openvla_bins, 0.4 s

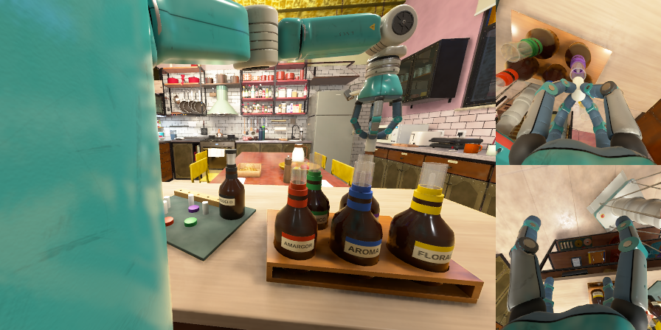R 350 37 -227, 0 98 20, -51 -17 84, 126, tips 0 -73 123, 72 0 123, 0 72 123, -72 0 123. L 299 -73 397, 0 98 20, 53 -17 83, 13, tips 0 13 121, 13 0 121, 0 -13 121, -13 0 121. Base. Head 59 12. Camera 295, 0 -98 -20

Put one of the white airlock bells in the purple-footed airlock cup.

128 128 128 128 128 128 255 128 128 128 128 128 128 128 128 128 128 128 128 127 148 137 128 128 128 0 128 128 128 128 128 128 128 128 128 128 128 128 128 128 128 128 128
